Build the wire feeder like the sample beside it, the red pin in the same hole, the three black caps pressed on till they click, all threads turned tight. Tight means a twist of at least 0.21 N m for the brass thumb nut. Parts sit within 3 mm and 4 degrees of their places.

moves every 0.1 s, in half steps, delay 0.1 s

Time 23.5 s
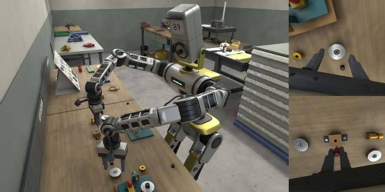C526 R435652477500600500452500588015e458579541 L466662404500600500401500515063e534586399

R590504564
R592508565
R594508566
R594508566e509500566
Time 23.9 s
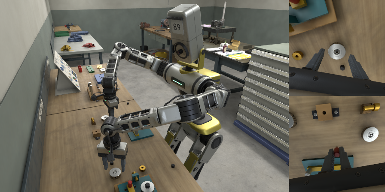C526 R453652490500600500452500588015e460572556 L466662404500600500401500515063e534586399

R588508564
R578510556
R554514539
R529518520e499512515
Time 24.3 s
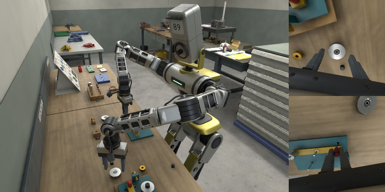C526 R472655504500600499452500588015e463572570 L466662404500600500401500515063e534586399

R512514508e496516507
hold
hold
hold
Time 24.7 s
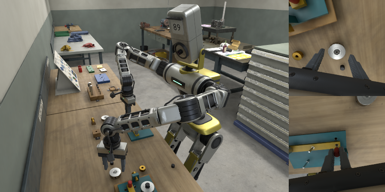C526 R473656505500600500452500588015e462574571 L466662404500600500401500515063e534586399

R498502499
R500506500 L500504500
R501510498 L500510500
R501510498 L500512500
R498510499 L500512500
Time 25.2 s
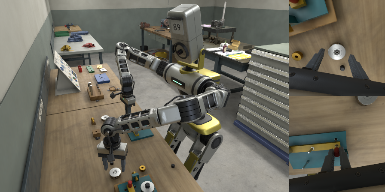C526 R473658505500600500452500588015e462575570 L466663404500600500401500515063e534587399

R499512502 L500512500
R500512500 L500514500
R500512500 L500512500
R500512500 L500512500
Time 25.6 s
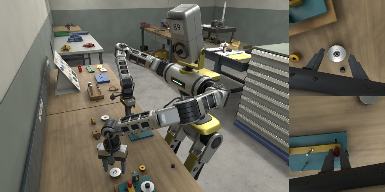C526 R473660505500600500452500588015e461576569 L466666404500600500401500515063e534588399

R500512500 L500512500
R500510500e496512499 L500512500
R500510500e496516501 L500512500
R500510500e495520503 L500510500
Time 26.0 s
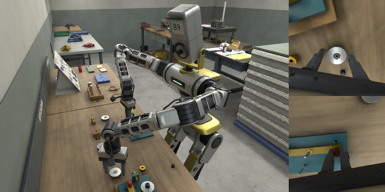C526 R473663505500600500452500588015e460579569 L466668404500600500401500515063e533590399

Re497514503 L500506500
R500504500
hold
hold
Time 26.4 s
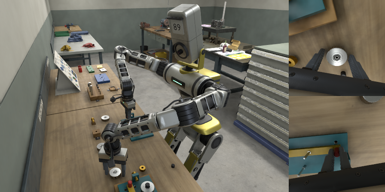C526 R473663505500600500452500588015e460580570 L466670404500600500401500515063e533590399

R500500500
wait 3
R500500500500500500510 L500500500499500502460
L500500500499500502460
L500500500500500500490
L500500500500502500490
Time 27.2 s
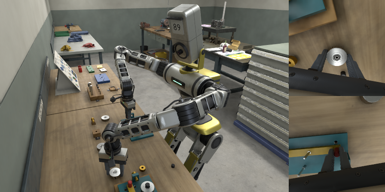C526 R473663505500600500452500588015e460580570 L466669404500600500401500515049e533590399

L500500500500502500490
L500500500500500500500
R500496500 L500494500
R500482500 L501480503
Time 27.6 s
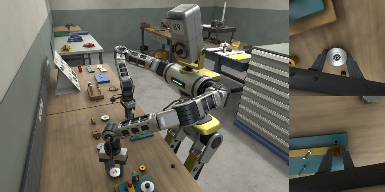C526 R473663505500600500452500588025e460580570 L466669404500600500401500515049e533590399

R496464501500500500539 L504462512500504500500
R487444502 L515448537500514500500
R468444508 L523448563500524500500
R440472515 L532462587500532500500e512460502
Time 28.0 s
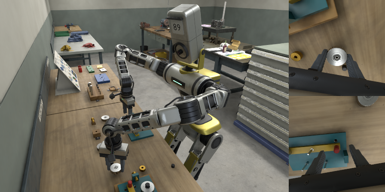C526 R472656505500600500452500588064e461578572 L467663407500600500402500520049e535586398

R417506520 L537478597500536500500e506466506
R406528523 L539486602500538500500e499474510
R401534524 L539486602501538498500e493478515
R403536524 L539484602501538498500e487478521
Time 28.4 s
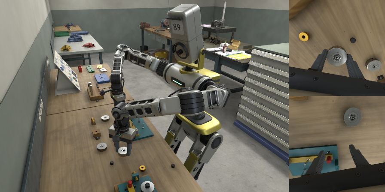C526 R453656509501600500452500588064e462581578 L475657430499600500412500547049e536578400

R415532522 L537486601501538498500e483480524
R438522515 L538484599502538501500e482480528
R461512508 L539484602502538501500
R484506503 L539484602500538500500
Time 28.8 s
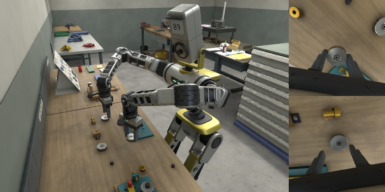C526 R438661513501600500452500588064e461584577 L482654449500600500426500567049e533574404

L537486601500538500500
R500500500 L538486599501538498500
L537488595501536498500e469488553
L532496585500532500500e472490552
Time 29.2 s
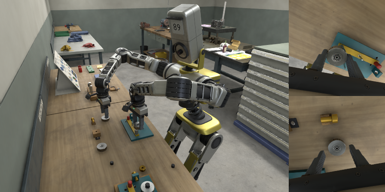C526 R436662513500600500452500588064e461585577 L490651470500600500447500585049e527572413

L525508563502524501500e476500540
L514520534502512501500
L504524512500504500500
hold
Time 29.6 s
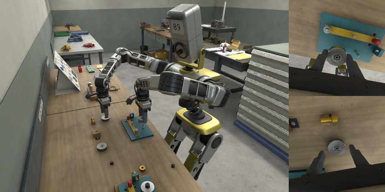C526 R436662513500600500452500588064e461585577 L496654484500600500463500593049e521572422

L499502502
hold
hold
R500502500 L498500499
R500506500 L498504499
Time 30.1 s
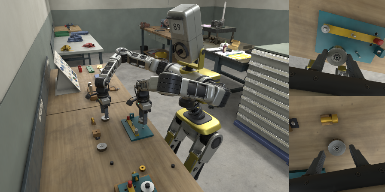C526 R436662513500600500452500588064e461585577 L496655484500600500463500593049e521572423

R500510500 L500508500503502499500
R500510500 L500510500
R502512501 L501510498500500500500
R502512501 L500510500
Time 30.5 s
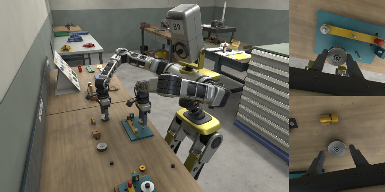C526 R436664513500600500452500588064e461585577 L495656484500600501464499593049e520574422

R500512500 L500510500
R500512500 L500510500
R500512500 L500508500
R500512500 L500508500
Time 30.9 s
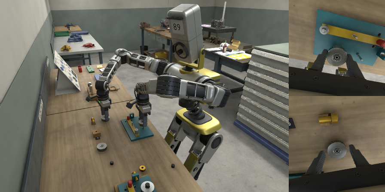C526 R436666513500600500452500588064e460586576 L496659484500600500464500593049e520575423

R500512500 L500510500
R500512500 L500510500
R500510500 L500510500
L500510500
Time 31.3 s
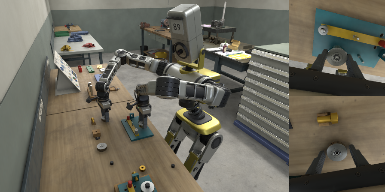C526 R436669513500600500452500588064e460587576 L496661484500600500464500593049e519576423

L500510500
L500508500
L500506500
hold
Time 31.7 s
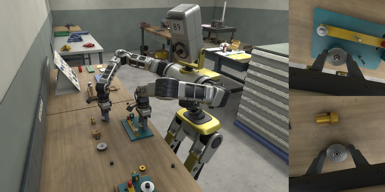C526 R436670513500600500452500588064e460588576 L496663484500600500464500593049e518577423

hold
L500498500
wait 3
R500500500500500500460 L500500500500500500510
R500500500500500500460 L500500500500500500509
R500500500500500500460
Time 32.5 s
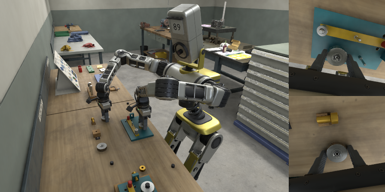C526 R436670513500600500452500588049e460588576 L496663484500600500464500593058e518577423

R500500500500500500490
R500496500500500500490 L500498500
R500482500500500500490 L500486500
R507462498500498500500 L502470494
R527442494500494500500 L511454479
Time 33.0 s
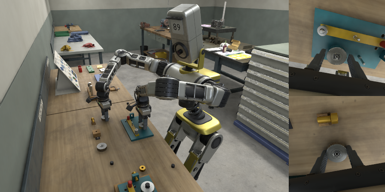C526 R437666513500600500452500588049e460586577 L496660484500600500464500593058e519576422

R553434486500490500500 L520450458
R579450478500484500500 L531470432
R599474475500478500500e504478495 L542496413500500500474e559488425
R609486471500476500500e499478483 L545512403e567496421
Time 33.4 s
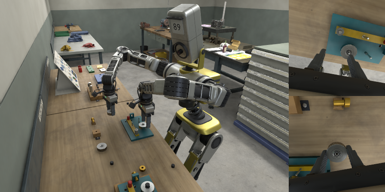C526 R449657510500600500444500583049e462583579 L501654473500600500464500593058e526572414

R611488472500476500500e496478473 L547516404e574504424
R611490472501476498500e494480462 L547516404e582510426
R609490471501478498500e491480453 L545516403e589514431
R602488473501478498500e491478444 L546516402e596518435
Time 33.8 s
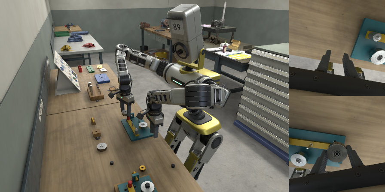C526 R476654504500600500429499570049e461577570 L512657450500600501464499593032e547573394

R590494478500482500500e493480445 L546516402e604520442
R560504485498488499500e493492458 L547516404e612530451
R530512491499494497500e494502475 L547516404e618550458
R510510497 L544516407e620568463
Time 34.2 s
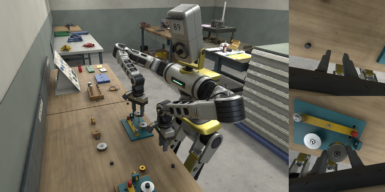C526 R489655500500600500422500563049e460575561 L522661430500600501464499593032e571580383

R503504499 L540514412e611562478
L531510432
L519506458
L508504482
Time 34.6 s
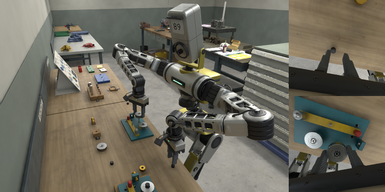C526 R490655500500600500422500563049e459575561 L529663416500600501464499593032e587589380

L502502494
L500500500
hold
L500500500
R498504499 L500504500
R498508499501498503500 L500508500
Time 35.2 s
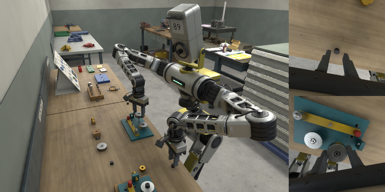C526 R489655500500600500422500563049e459575561 L529663415500600500464500593032e590590380

R498510499 L500510500
R500510500500500500500 L500510500
R500510500 L500508500
R500510500 L500508500
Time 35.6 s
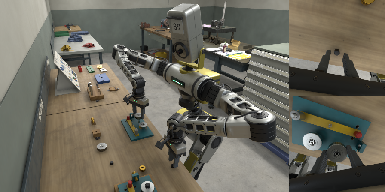C526 R489657500500600501422499562049e459576560 L529665415500600500464500593032e589591380

R500510500 L500510500
R500510500 L500510500
R500510500 L500510500
R500510500 L500510500
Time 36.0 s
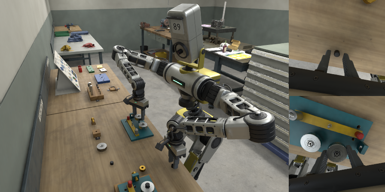C526 R489660500500600500422500563049e458577559 L529667415500600500464500593032e589591380

R500510500 L500510500
R500510500 L500510500e498510499
R500510500 Le503512499
R500510500
